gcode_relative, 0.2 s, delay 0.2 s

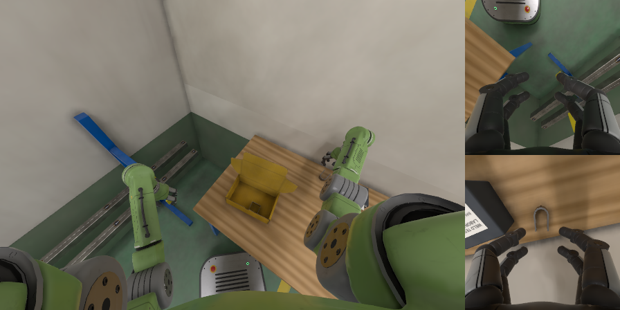R 498 -610 118, 8 -12 -99, 82 57 0, 53, tips 18 -34 146, 18 35 147, -18 34 146, -18 -35 146. L 408 260 135, 7 0 -100, 0 100 0, 43, tips 19 30 146, 18 -29 146, -18 -30 146, -18 30 147. Base. Head -7 53. Camera 107 -11 828, 60 -7 -80, -12 -99 0

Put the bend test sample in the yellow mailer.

T1 G91 G1 X-0.2 Y0.4 Z0.4 A0.0 B0.0 C0.0 S53.0
T2 G91 G1 X0.0 Y0.0 Z0.0 A0.0 B0.0 C0.0 S43.6
